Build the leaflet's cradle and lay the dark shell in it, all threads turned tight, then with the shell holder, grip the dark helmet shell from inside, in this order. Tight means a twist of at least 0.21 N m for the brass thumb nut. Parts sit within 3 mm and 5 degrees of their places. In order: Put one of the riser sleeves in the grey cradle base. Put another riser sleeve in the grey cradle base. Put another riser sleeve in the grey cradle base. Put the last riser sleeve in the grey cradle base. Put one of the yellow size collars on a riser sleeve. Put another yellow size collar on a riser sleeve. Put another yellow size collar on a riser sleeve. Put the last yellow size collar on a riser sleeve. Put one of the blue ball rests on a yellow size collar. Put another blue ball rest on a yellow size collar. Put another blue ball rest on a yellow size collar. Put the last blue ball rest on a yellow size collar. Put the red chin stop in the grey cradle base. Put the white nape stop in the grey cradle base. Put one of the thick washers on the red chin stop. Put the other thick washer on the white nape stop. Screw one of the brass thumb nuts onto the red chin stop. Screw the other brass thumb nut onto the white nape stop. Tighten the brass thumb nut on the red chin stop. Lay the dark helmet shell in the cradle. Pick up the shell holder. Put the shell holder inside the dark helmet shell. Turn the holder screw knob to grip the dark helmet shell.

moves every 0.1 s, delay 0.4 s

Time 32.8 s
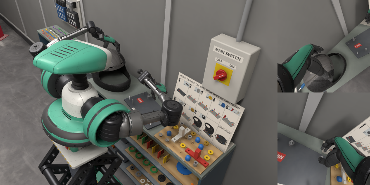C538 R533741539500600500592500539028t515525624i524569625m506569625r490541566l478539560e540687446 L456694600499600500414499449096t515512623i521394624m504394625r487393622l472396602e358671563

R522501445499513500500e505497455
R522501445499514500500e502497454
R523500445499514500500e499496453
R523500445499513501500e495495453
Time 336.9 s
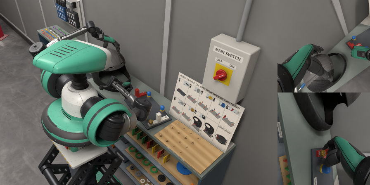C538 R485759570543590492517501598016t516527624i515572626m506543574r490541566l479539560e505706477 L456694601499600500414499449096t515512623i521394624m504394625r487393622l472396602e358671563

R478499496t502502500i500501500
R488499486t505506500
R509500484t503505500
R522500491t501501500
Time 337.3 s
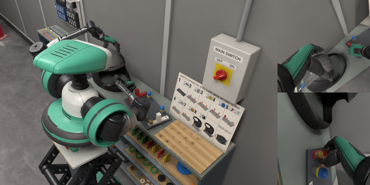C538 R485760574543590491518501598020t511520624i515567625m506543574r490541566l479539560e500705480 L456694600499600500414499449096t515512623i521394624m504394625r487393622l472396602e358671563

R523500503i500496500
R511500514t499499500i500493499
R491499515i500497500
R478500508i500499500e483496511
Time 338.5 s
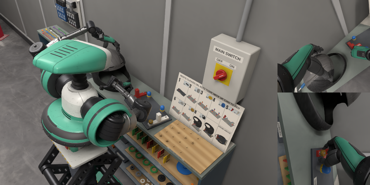C538 R485760570543590492517500598017t516526624i515572626m506543574r490541566l479539560e505706477 L456694600499600500414499449096t515512623i521394624m504394625r487393622l472396602e358671563

R479499496
R489499486t505506500
R509500484t503505500e518502490
R521500491t501501500e519498491
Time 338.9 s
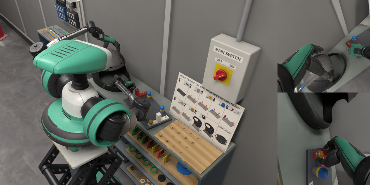C538 R485760574543590491518501598020t511520625i515568625m506543574r490541566l479539560e500705480 L456694600499600500414499449096t515512623i521394624m504394625r487393622l472396602e358671563

R522501503
R510500513i500494499
R491499515i500498500
R478499509
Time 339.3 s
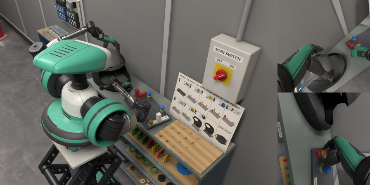C538 R485760570543590492517500598016t515527624i515572626m506543574r490541566l479539560e505706477 L456694600499600500414499449096t515512623i521394624m504394625r487393622l472396602e358671563

R478500496i500501500
R488499486
R509500484t503505499
R522500491t501501500
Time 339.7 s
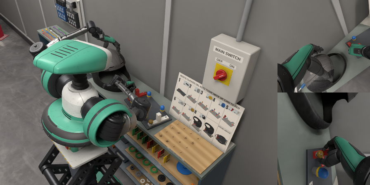C538 R485760574543590491518501598020t511520625i515567625m506543574r490541566l479539560e500705480 L456694600499600500414499449096t515512623i521394624m504394625r487393622l472396602e358671563

R523500503i500496500
R510500514t499499500i499493499
R491499515t499500500i499498500
R478500508
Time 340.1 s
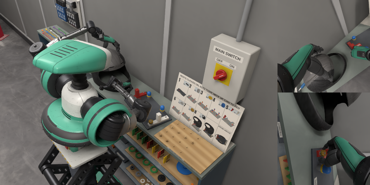C538 R485760570543590492517500598017t516526624i515573626m506543574r490541566l479539560e505707477 L456694600499600500414499449096t515512623i521394624m504394625r487393622l472396602e358671563

R478499495e495500503
R489499486t504506500
R509500485t503504500
R521500492t501501500
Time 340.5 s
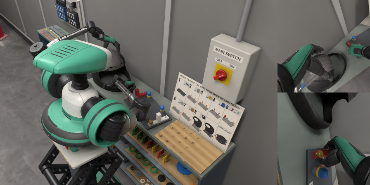C538 R485760574543590491518501598020t511521625i515568626m506543574r490541566l479539560e500706480 L456694600499600500414499449096t515512623i521394624m504394625r487393622l472396602e358671563

R521500504i501495499
R510500513i501494499
R491499514i500498500
R479500509
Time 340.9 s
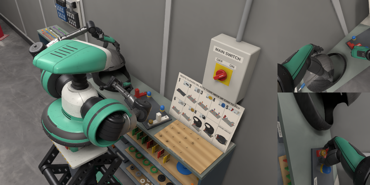C538 R485760570543590492517500598016t516526625i514572626m506543574r490541566l479539560e505706477 L456694600499600500414499449096t515512623i521394624m504394625r487393622l472396602e358671563

R485499499i500501500
R499498492
R507499492t503507499
hold
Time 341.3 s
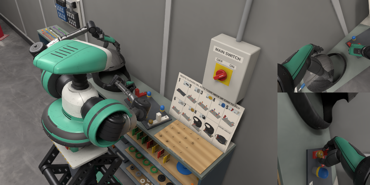C538 R485760574543590491518501598020t511520625i515567626m506543574r490541566l479539560e500705480 L456694600499600500414499449096t515512623i521394624m504394625r487393622l472396602e358671563

Rt500501500
Rt499499500
R499500500
R493500497
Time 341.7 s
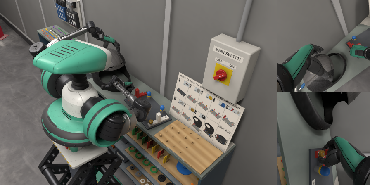C538 R485760572543590492518501598014t516527624i515568625m506543574r490541566l479539560e503706478 L456694600499600500414499449096t515512623i521394624m504394625r487393622l472396602e358671563

R490500494
R502500493e507499497
R517500495i500497500e514497494
R519500503i500495499
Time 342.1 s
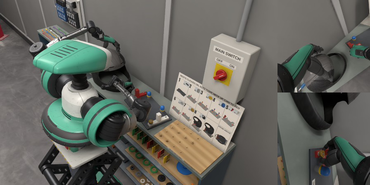C538 R484760572543590491518501598015t515526624i515568625m506544574r490541566l479539560e502706478 L456694600499600500414499449096t515512623i521394624m504394625r487393622l472396602e358671563

R510500512i500494499
R491500514i500498500
R478500509i499500500
R478499496i500501500
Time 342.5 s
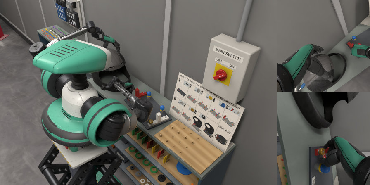C538 R488760571543590492518501598015t515526624i515569626m506543574r490541566l479539560e505706477 L456694600499600500414499449096t515512623i521394624m504394625r487393622l472396602e358671563

R489499487t505506500
R510500485
R522500492t501501500
R523500503
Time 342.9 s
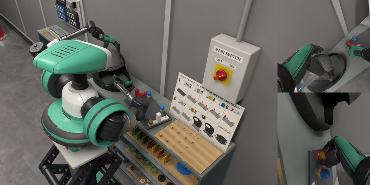C538 R482760574543590491518501598018t513522625i515568625m506543574r490541566l479539560e500706480 L456694600499600500414499449096t515512623i521394624m504394625r487393622l472396602e358671563

R510500512i500494499
R490499514i500498500
R479500509
R485499499e495498503
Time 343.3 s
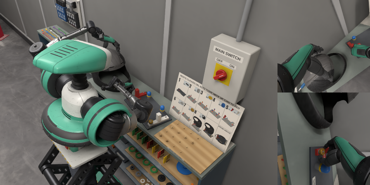C538 R488760571543590492518501598015t516526625i515569626m506543574r490541566l479539560e505707477 L456694600499600500414499449096t515512623i521394624m504394625r487393622l472396602e358671563

R499498493t505506499e508499497
R507499493t503506499
Rt501504499
R501500499
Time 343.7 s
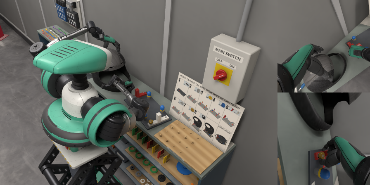C538 R483760574543590491518501598019t513522625i515568626m506543574r490541566l479539560e500706480 L456694600499600500414499449096t515512623i521394624m504394625r487393622l472396602e358671563

hold
R500500500500499500500t499500500i500502500
R501500500500494503500
R501500499500489506500t498499500
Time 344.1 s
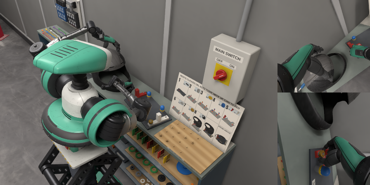C538 R485760572543590492518501598014t517526624i515568626m506543574r490541566l479539560e503706479 L456694600499600500414499449096t515512623i521394624m504394625r487393622l472396602e358671563

R502500499499487508500
R501500499499486508500
R501500499500485508500t500499500
R501500499500485508500
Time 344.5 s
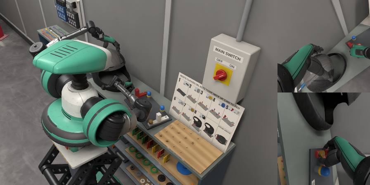C538 R485760572540591495510501600016t516525624i515569626m506543574r490541566l479539560e506706477 L456694600499600500414499449096t515512623i521394624m504394625r487393622l472396602e358671563

R502500499500486508500t500499500
R501500500500486508500e512497492
R502500500499486508500e513493494
R502500500499487508500
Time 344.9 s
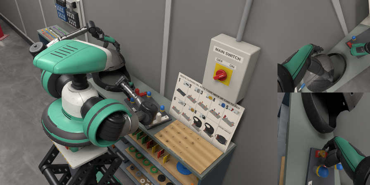C538 R485761572530595501489502599017t515525624i515570626m506543574r490541566l479539560e512707472 L456694600499600500414499449096t515512623i521394624m504394625r487393622l472396602e358671563

R502499499500491505500
R500499500
hold
hold
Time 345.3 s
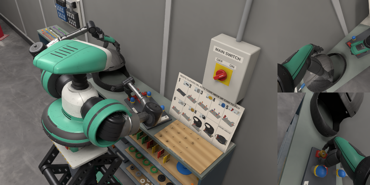C538 R485761572519598505469501595017t515524624i515570626m506543574r490541566l479539560e517705469 L456694600499600500414499449096t515512623i521394624m504394625r487393622l472396602e358671563

hold
R501500500499501501500t500502500i499497500
Rt500505500i499495500
Ri500494500
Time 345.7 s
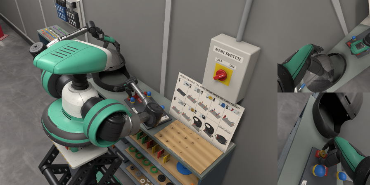C538 R485761572517598506466500594017t515524624i515570626m506543574r490541566l479539560e517705469 L456694600499600500414499449096t515512623i521394624m504394625r487393622l472396602e358671563

Rt500504500i501494500
Rt500501500i500498500
R500500500500501500500t501514496i502485495m500500499r500500499l500500499
R500500500500507500500t503528490i505473488m500500497r500500497l501500497
R500500500500514500500t504537484i507464482
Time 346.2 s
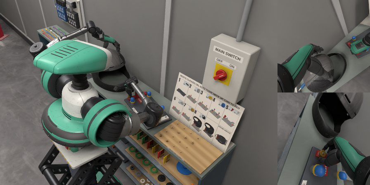C538 R485761572516599505467501594012t515527625i515565626m506543574r490541566l479539560e517705469 L456694600499600500414499449096t515512623i521394624m504394625r487393622l472396602e358671563

R500499500500518500500m500500497r500500497l501501497
R500499500500519500500t506537484m500500497r500500497l501500498
R500499500500519499500m500500497l500500498e493499505
R500499500500518499500t509537483m500500497r500500497l500500498
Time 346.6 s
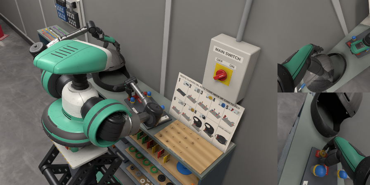C538 R485761572516599503476501597009t514529624i515563625m506544572r490541563l479539557e516706469 L456694600499600500414499449096t515512623i521394624m504394625r487393622l472396602e358671563

R501499500500518500500
R501499500500519500500m500500497r500500497l500501498
R501499500500519500500
R501499500500517499500t510537483m500500497r499501498l500501498
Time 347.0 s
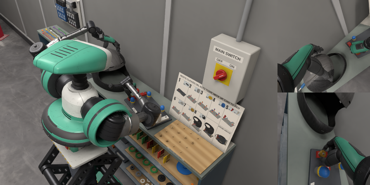C538 R485761572517598499502501600009t511529624i516562625m506544568r491540560l479540555e513707471 L456694600499600500414499449096t515512623i521394624m504394625r487393622l472396602e358671563

R500499500500511499500
hold
Rt512537483m500501498r500501499l500501499
hold
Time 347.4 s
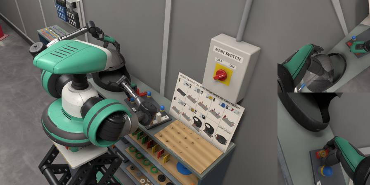C538 R485761572516599495528501596009t511529624i517563625m507544565r490541558l479541553e509708474 L456694600499600500414499449096t515512623i521394624m504394625r487393622l472396602e358671563

R501498499500501500500
R500499499500506500500
R500499500500512500500
R500499500500515500500e491493509
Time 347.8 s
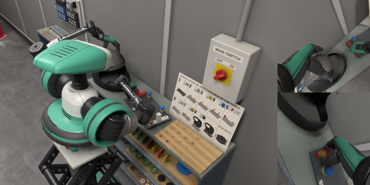C538 R485761572516598494532500595009t512529624i517563625m507545563r490542556l478542551e508708475 L456694600499600500414499449096t515512623i521394624m504394625r487393622l472396602e358671563

R500499500500514500500e493488510
R500499500500509500500t513537482i506466483r500501499
hold
hold
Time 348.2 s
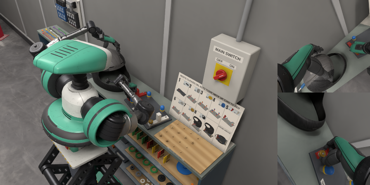C538 R485761572515599492544500590009t512529624i517563625m507545562r490542556l478542551e505707477 L456694600499600500414499449096t515512623i521394624m504394625r487393622l472396602e358671563

hold
hold
Ri507467484
R500498499
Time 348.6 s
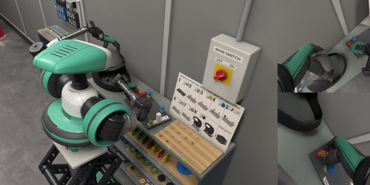C538 R485761572515599491550500586010t513529624i516563625m507545562r490543556l478542551e504705478 L456694600499600500414499449096t515512623i521394624m504394625r487393622l472396602e358671563

hold
hold
hold
R500498500500506500500
R500499500500510500500
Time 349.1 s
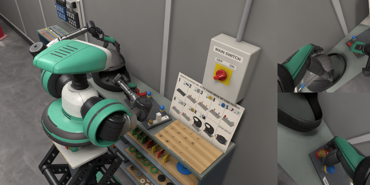C538 R485761572515599491550500587010t514529624i515563625m507545562r490543556l478542551e504705478 L456694600499600500414499449096t515512623i521394624m504394625r487393622l472396602e358671563

R500499500500513500500t513537482
R500499500500512500500
R499498500499508500500
hold
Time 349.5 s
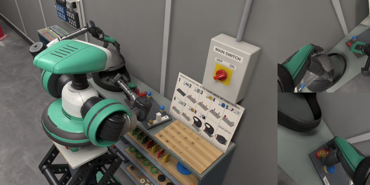C538 R485761572514599490556501583010t514529624i515563625m507545562r490543556l478542551e502705479 L456694600499600500414499449096t515512623i521394624m504394625r487393622l472396602e358671563

hold
hold
hold
hold
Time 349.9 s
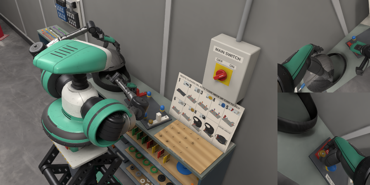C538 R485761572512598488564501577010t514528624i515563625m507545562r490543556l478542551e499705481 L456694600499600500414499449096t515512623i521394624m504394625r487393622l472396602e358671563

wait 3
Rt507520494i503482494
Rt499500500i500499500
Rt500499500i500501500
Rt501499500i500501500
Rt501499500i500501500
Rt501498500i500502500
Rt501495499i500505499m500499504r500499504l501498502
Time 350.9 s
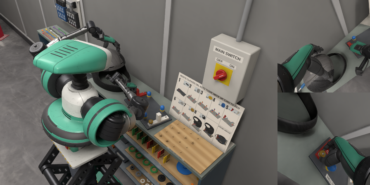C538 R485761572512599488564501577013t513527624i515565626m507545562r490543556l478542551e499704481 L456694600499600500414499449096t515512623i521394624m504394625r487393622l472396602e358671563

Rt501497500i500505499m500499506r500499503l500499503
Rt501499500i500502500m500500506r500498507l501498506
Rm500500506r500499504
R500499500500496500500t500501500m500500506l500500503
R500499499500489500500m500499504r500500502l500500502
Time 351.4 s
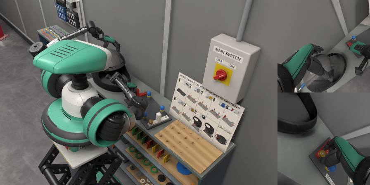C538 R485761572512598488565501576018t515523624i515569625m507544564r490542558l479541552e499704481 L456694600499600500414499449096t515512623i521394624m504394625r487393622l472396602e358671563

R500500499501484500500m500500502r500500502
R500500499501482500500m500500501r500500502e519499491
R500500500500482500500r500500502l500500501
R500499500500482500500
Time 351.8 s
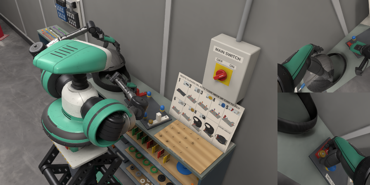C538 R485760572513598488562501579018t515523624i515570625m507543572r490541562l479540557e501705480 L456694600499600500414499449096t515512623i521394624m504394625r487393622l472396602e358671563

R499499500500482500500
R500499499500482500500
R500500499500482500500
R500500500500482500500
